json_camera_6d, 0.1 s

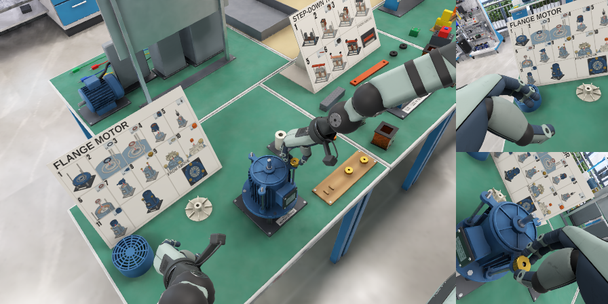R 175 21 889, 10 64 76, -89 -28 35, 18, tips 13 24 104, 20 55 106, 5 54 105, -9 36 47. L -88 210 714, 29 17 94, 91 26 -33, 38, tips 13 -14 104, 20 -65 106, 5 -65 106, -8 -34 56. Base. Camera 902, -10 -63 -77
{"right": {"position": [0.175, 0.021, 0.889], "rotation": [-0.436, 0.718, -0.542, -0.894, -0.278, 0.351], "gripper": 0.018, "thumb": [0.013, 0.024, 0.104], "index": [0.020, 0.055, 0.106], "middle": [0.005, 0.054, 0.105], "ring": [-0.009, 0.036, 0.047]}, "left": {"position": [-0.088, 0.210, 0.714], "rotation": [0.301, -0.950, 0.083, 0.909, 0.259, -0.327], "gripper": 0.038, "thumb": [0.013, -0.014, 0.104], "index": [0.020, -0.065, 0.106], "middle": [0.005, -0.065, 0.106], "ring": [-0.008, -0.034, 0.056]}, "base": [0.000, 0.000, 0.000]}

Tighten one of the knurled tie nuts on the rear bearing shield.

{"right": {"position": [0.175, 0.021, 0.888], "rotation": [-0.801, 0.504, -0.325, -0.592, -0.583, 0.556], "gripper": 0.003, "thumb": [0.015, 0.038, 0.100], "index": [0.019, 0.046, 0.103], "middle": [0.005, 0.047, 0.103], "ring": [-0.009, 0.036, 0.047]}, "left": {"position": [-0.088, 0.210, 0.714], "rotation": [0.301, -0.950, 0.083, 0.909, 0.259, -0.327], "gripper": 0.038, "thumb": [0.013, -0.014, 0.104], "index": [0.020, -0.065, 0.106], "middle": [0.005, -0.065, 0.106], "ring": [-0.008, -0.034, 0.056]}, "base": [0.000, 0.000, -0.001]}
